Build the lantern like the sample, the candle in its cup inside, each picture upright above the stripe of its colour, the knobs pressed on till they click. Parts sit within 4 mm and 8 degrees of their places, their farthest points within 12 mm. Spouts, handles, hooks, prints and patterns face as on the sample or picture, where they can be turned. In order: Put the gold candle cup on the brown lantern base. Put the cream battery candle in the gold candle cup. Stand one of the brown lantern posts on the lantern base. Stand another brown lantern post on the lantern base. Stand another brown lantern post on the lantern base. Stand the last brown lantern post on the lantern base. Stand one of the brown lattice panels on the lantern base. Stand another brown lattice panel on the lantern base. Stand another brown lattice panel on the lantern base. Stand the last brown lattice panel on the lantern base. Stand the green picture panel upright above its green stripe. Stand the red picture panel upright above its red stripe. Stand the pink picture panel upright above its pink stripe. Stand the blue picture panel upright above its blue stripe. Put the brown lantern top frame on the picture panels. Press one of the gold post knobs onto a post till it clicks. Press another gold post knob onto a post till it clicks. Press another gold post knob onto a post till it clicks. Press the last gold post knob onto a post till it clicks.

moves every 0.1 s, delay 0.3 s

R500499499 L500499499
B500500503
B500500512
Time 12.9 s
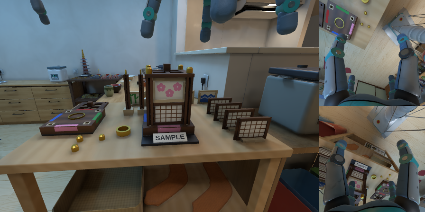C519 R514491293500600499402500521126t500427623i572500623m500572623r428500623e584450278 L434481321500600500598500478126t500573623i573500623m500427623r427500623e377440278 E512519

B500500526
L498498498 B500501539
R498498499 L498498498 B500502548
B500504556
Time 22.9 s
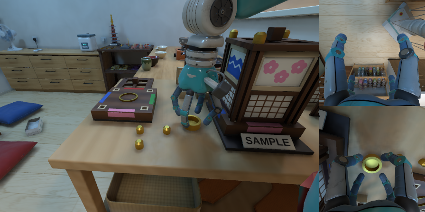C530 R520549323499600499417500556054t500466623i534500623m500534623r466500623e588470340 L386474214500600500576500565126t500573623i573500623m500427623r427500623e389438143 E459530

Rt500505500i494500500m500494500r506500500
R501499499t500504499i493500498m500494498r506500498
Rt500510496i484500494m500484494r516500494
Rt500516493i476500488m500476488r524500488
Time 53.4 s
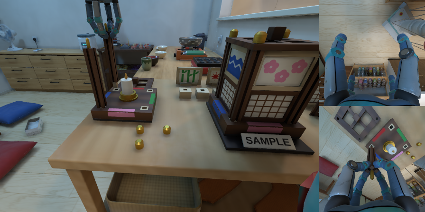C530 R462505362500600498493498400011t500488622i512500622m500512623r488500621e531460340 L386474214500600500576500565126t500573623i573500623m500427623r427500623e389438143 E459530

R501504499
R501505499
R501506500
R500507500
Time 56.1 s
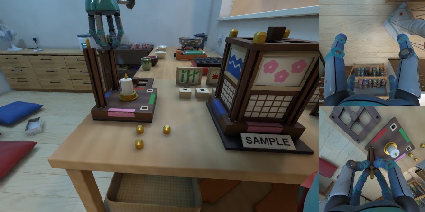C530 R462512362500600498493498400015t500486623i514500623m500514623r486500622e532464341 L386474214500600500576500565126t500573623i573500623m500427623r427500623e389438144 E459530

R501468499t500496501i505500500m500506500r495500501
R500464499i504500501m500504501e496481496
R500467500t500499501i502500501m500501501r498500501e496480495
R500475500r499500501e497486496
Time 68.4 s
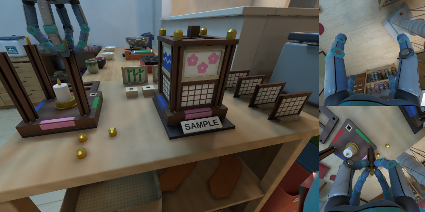C530 R455508323503600498524498403023t500482622i518500623m500518623r482500622e525462338 L386473214500600500576500565126t500573623i573500623m500427623r427500623e389438144 E459530

R534477527500500501500e533489510
R539488531i501500500
R541497533
R542501534501500500500
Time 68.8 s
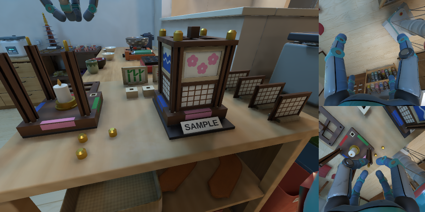C530 R462493329502600498524498403030t500479623i522500623m500522623r479500623e530453339 L386474214500600500576500565126t500573623i573500623m500427623r427500623e389438144 E459530

R541501533
R541501532
R541501533
R541501533500500501500
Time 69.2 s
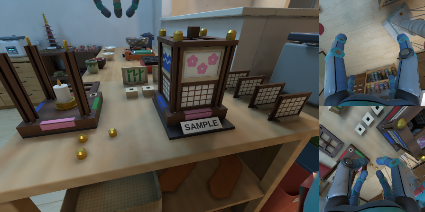C530 R479493344501600499524499403032t500477623i522500623m500523623r478500623e548454343 L386474214500600500576500565126t500573623i573500623m500427623r427500623e389438143 E459530

R541502533e535498496
R541503533
R541505532
R540509532
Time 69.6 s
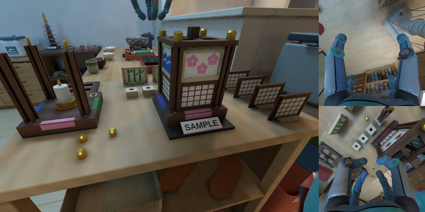C530 R497494359500600499524499403032t500477623i522500623m500523623r478500623e565455344 L386474214500600500576500565126t500573623i573500623m500427623r427500623e389438143 E459530

R532516526
R523522518501500500500
R513520509
R504513503
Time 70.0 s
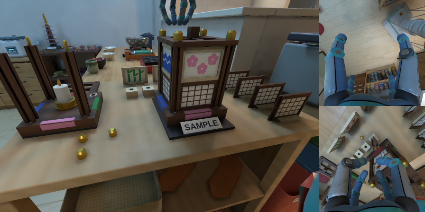C530 R514498373499600499523499403032t500477623i522500623m500523623r478500623e578455341 L386474214500600500576500565126t500573623i573500623m500427623r427500623e389438144 E459530

R500506500
R500501499
hold
hold
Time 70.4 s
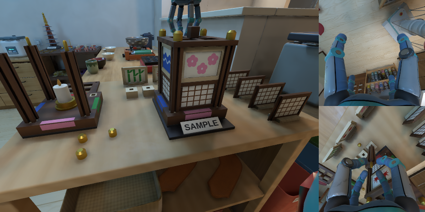C530 R518506377500600500524500403032t500477623i522500623m500523623r478500623e582458341 L386474214500600500576500565126t500573623i573500623m500427623r427500623e389438144 E459530

R500503499500500501500
R500507499
R500512500
R500514500t500504500i496500500m500495500r505500500
R500512499t500505500i495500500
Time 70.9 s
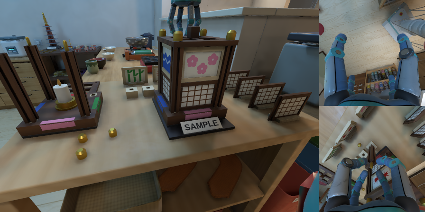C530 R518507377499600500524500403032t500477623i522500623m500523623r478500623e582459341 L386474214500600500576500565126t500573623i573500623m500427623r427500623e389438144 E459530

R501507499t500505500i495500500m500494500r506500500
R500503499t500505500i495500500m500494500r506500500
R500500499t500505500i495500500m500494500r506500500
Rt500505500i495500500m500494500r506500500
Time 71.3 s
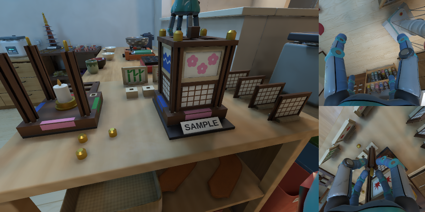C530 R518512377499600500524500403027t500480623i520500623m500520624r480500624e583461341 L386474214500600500576500565126t500573623i573500623m500427623r427500623e389438143 E459530

Rt500502500i494500500r502500500
Rt500514492i479500488m500478487r521500487
Rt500527480i463500469m500462467r538500467
R501498500t500535468i457500450m500456448r544500448
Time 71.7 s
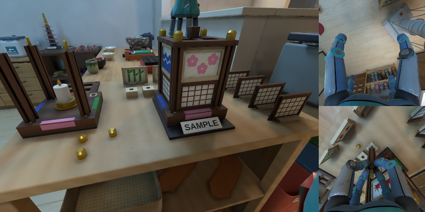C530 R518513377499600500524500403017t500485624i516500624m500515624r485500624e583461341 L386474214500600500576500565126t500573623i573500623m500427623r427500623e389438144 E459530

R500493500t500533470i458500452m500457450r543500450
R500486500i459500453r543500451
R500480499i459500454m500458452r542500452
R499475499t500532472r542500453e498489499
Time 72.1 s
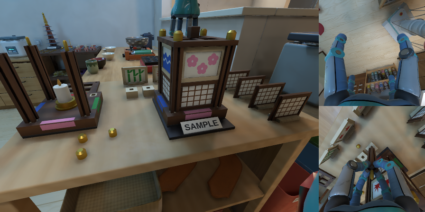C530 R518513377499600500524500403011t500488622i512500622m500512623r488500622e583461341 L386474214500600500576500565126t500573623i573500623m500427623r427500623e389438144 E459530

R489472496
R478471492
R464479486
R454489483
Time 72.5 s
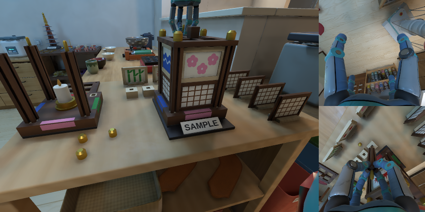C530 R518505377499600500523500403011t500488622i512500622m500512623r488500622e582459341 L386474214500600500576500565126t500573623i573500623m500427623r427500623e389438144 E459530

R450497482
R449500482e459502504
R449502481e456502502
R450503481e456501499
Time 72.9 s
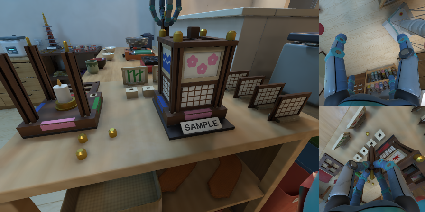C530 R501497370499600500524500403011t500488622i512500622m500512623r488500622e570457343 L386474214500600500576500565126t500573623i573500623m500427623r427500623e389438143 E459530

R450503482
R450503482
R450503481
R451503482
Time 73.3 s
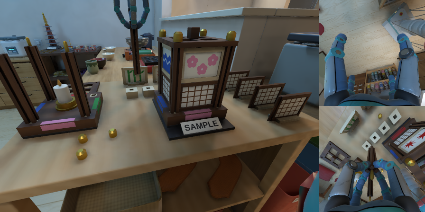C530 R479499362499600499524500403011t500488622i512500622m500512623r488500622e551458344 L386474214500600500576500565126t500573623i573500623m500427623r427500623e389438143 E459530

R455504483
R462505485
R476506491
R489506496
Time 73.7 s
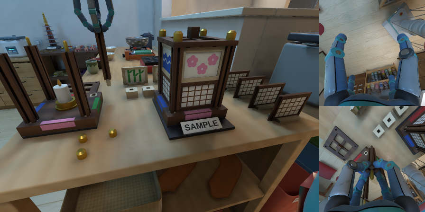C530 R457501354499600499524499403011t500488622i512500622m500512623r488500622e530459339 L386474214500600500576500565126t500573623i573500623m500427623r427500623e389438143 E459530

R497504498
hold
hold
hold
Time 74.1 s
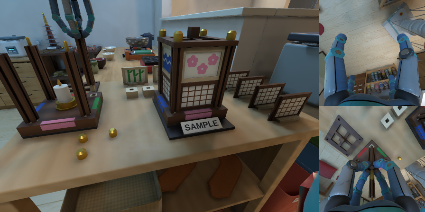C530 R447504351499600499524500403011t500488622i512500622m500512623r488500622e518461334 L386474214500600500576500565126t500573623i573500623m500427623r427500623e389438143 E459530

hold
R501500500
R500501500499501500500
R500503500
R501504499499500500500
R501504499
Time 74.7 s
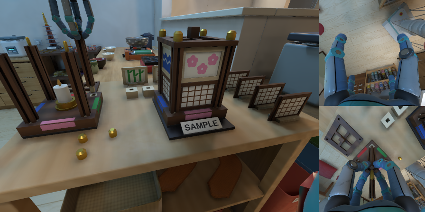C530 R447505351499600499524500403011t500488622i512500622m500512623r488500622e518461334 L386474214500600500576500565126t500573623i573500623m500427623r427500623e389438143 E459530

R501503499
R500503499
R501504500
R501506500
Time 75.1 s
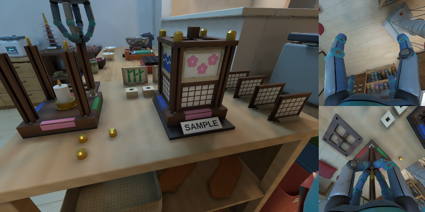C530 R447507351499600498523498403011t500488622i512500622m500512623r488500622e518462334 L386474214500600500576500565126t500573623i573500623m500427623r427500623e389438143 E459530

R501507500
R501507499e501501501
R501508499
R501509500
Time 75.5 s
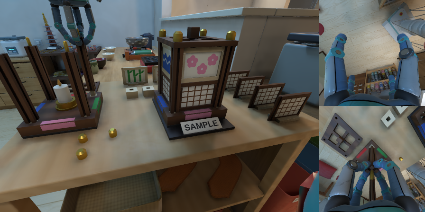C530 R447508351499600498523498403011t500488622i512500622m500512622r488500622e518463334 L386474214500600500576500565126t500573623i573500623m500427623r427500623e389438144 E459530

R501511501
R501511500
R501511500
R501511500
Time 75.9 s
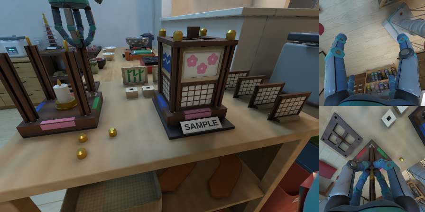C530 R447509351499600498523499403011t500488622i512500622m500512622r488500622e518463335 L386474214500600500576500565126t500573623i573500623m500427623r427500623e389438144 E459530

R501510500
R501510500
R501510500
R501508500
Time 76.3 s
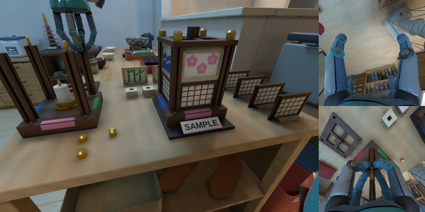C530 R447512351499600498523499403011t500488622i512500622m500512622r488500622e518464335 L386474214500600500576500565126t500573623i573500623m500427623r427500623e389438144 E459530

R501506500
R501503500
R501501500
R501499500
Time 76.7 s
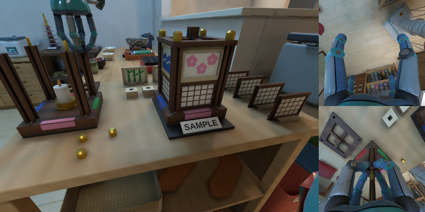C530 R447513351498600498523499403011t500488622i512500622m500512622r488500622e518465335 L386474214500600500576500565126t500573623i573500623m500427623r427500623e389438144 E459530

hold
hold
Rt500525482i466500471m500465470r535500470
Rt500508496i488500494m500487494r513500494
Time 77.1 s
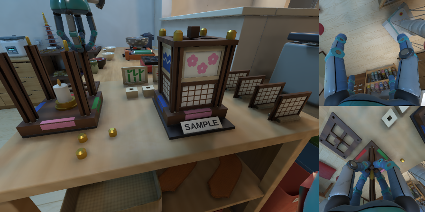C530 R447512351499600498523498403011t500488622i512500622m500512622r488500622e518464335 L386474214500600500576500565126t500573623i573500623m500427623r427500623e389438144 E459530

Rt500499500i501500500m500501500r499500500
R500499500t500498500i501500500m500502500r498500500
R500494500t500497499i502500499m500502499r498500499
R501486499t500496499i504500499m500504499r496500499
R501472499500502501500t500494500i506500499m500506499r494500499
R503462499500506501500t500496501i505500500m500506500r494500500
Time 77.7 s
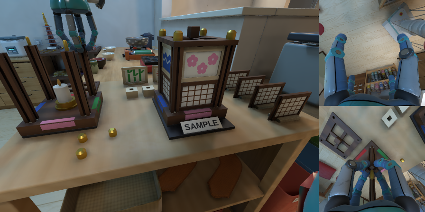C530 R447512351499600498523498403017t500485622i515500623m500515623r485500623e518464335 L386474214500600500576500565126t500573623i573500623m500427623r427500623e389438144 E459530

R513463501500512500500i504500501m500504501r496500501
R523469502500517499500t500499501
R529478502500518500500e528488512
R531487502500519500500e532490512
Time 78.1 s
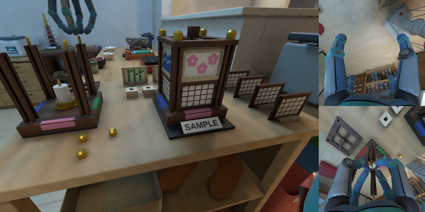C530 R448500351498600498517498401028t500480622i520500622m500521622r479500622e518459334 L386474214500600500576500565126t500573623i573500623m500427623r427500623e389438144 E459530

R535494503500519500500t500499500e535497513
R539497504500518500500e541499512
R543498504499518500500e544499510
R547500504499519499500
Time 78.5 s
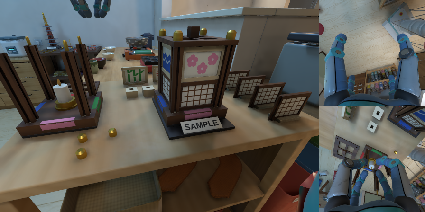C530 R461492352498600499489498401030t500479623i521500623m500522623r478500623e530454339 L386474214500600500576500565126t500573623i573500623m500427623r427500623e389438144 E459530

R547499503500519500500
R547500503500519500500
R547500502499518500500
R546500501499518499500
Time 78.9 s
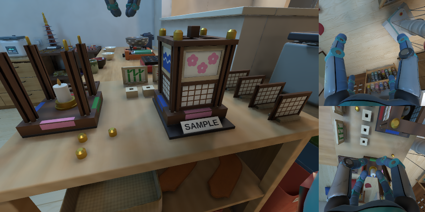C530 R480492355498600499462498408030t500478623i521500623m500522623r478500623e549454343 L386473214500600500576500565126t500573623i573500623m500427623r427500623e389438144 E459530

R545500500500519499500
R545500498500519500500
R546501496500518500500
R546501494499518500500
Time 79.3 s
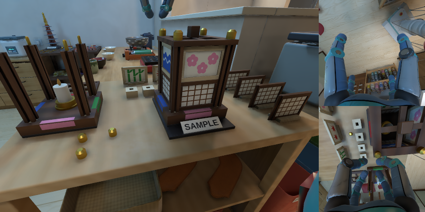C530 R500493356498600499437498422030t500478623i521500623m500522623r478500623e569453343 L386473214500600500576500565126t500573623i573500623m500427623r427500623e389438144 E459530

R545500493499519500500
R544499492500518499500
R544500490500518499500
R545500488500518500500
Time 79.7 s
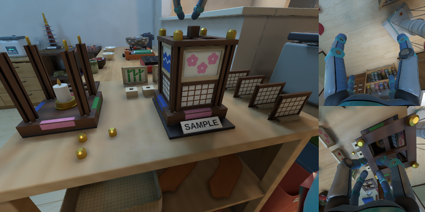C530 R520494354498600499418497443030t500478623i521500623m500522623r478500623e589451337 L386473214500600500576500565126t500573623i573500623m500427623r427500623e389438144 E459530

R545500487500519500500
R544500485499519500500
R543500484499518500500
R544500483500518499500
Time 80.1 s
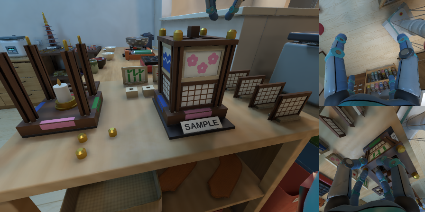C530 R540494350498600500405498468030t500478623i521500623m500522623r478500623e606447324 L386473214500600500576500565126t500573623i573500623m500427623r427500623e389438144 E459530

R544500482500519499500e524489454
R543500482500519500500e521492454
R540502483500518500500
R536504484499518500500
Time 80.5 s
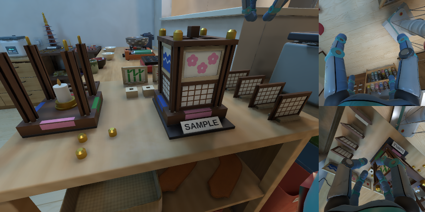C530 R559495343498600500400498496030t500478623i521500623m500522623r478500623e619441306 L386473214500600500576500565126t500573623i573500623m500427623r427500623e389438144 E459530

R532506486499519499500
R528510489500519499500
R526520490500518500500
R522530491500517500500
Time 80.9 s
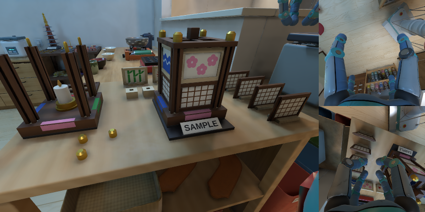C530 R576497337498600500403498525030t500478623i521500623m500522623r478500623e627438286 L386474214500600500576500565126t500573623i573500623m500427623r427500623e389438144 E459530

R513540494500512500500
R505547498500506500500
R501548500e498504521
R500543500e498506523
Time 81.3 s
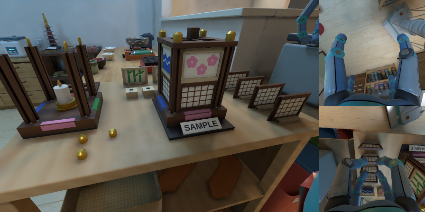C530 R586508333498600500413499549030t500478623i521500623m500522623r478500623e628436276 L386474214500600500576500565126t500573623i573500623m500427623r427500623e389438144 E459530

R500530499
R500517499
R500507500
R500501500
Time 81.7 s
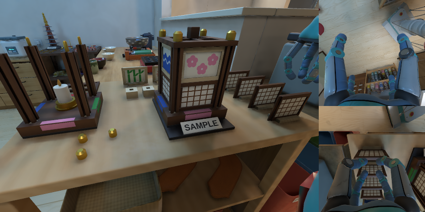C530 R586528332498600500415499552030t500478623i521500623m500522623r478500623e627437283 L386474214500600500576500565126t500573623i573500623m500427623r427500623e389438143 E459530

hold
hold
R500506500
R500514500500500499500t500504500i497500500m500495500r504500500
R501516500t500505500i496500500r505500500
